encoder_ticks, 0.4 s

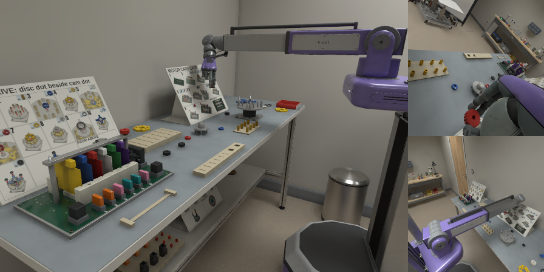R joints 15 89 294 32 -108 -118, 750 -100 185, 0 0 -100, -30 95 0, 21, tips 15 28 122, 24 64 123, 6 64 123, -8 28 64, -17 31 56. Torso joints 704. Base. Camera 340 1293 394, 29 -90 -32, -95 -31 2
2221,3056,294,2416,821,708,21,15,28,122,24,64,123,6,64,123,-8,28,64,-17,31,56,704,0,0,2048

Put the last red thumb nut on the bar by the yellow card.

2220,3056,295,2416,821,709,6,15,40,119,23,59,122,6,56,120,-8,29,63,-17,31,57,704,1,8,2048
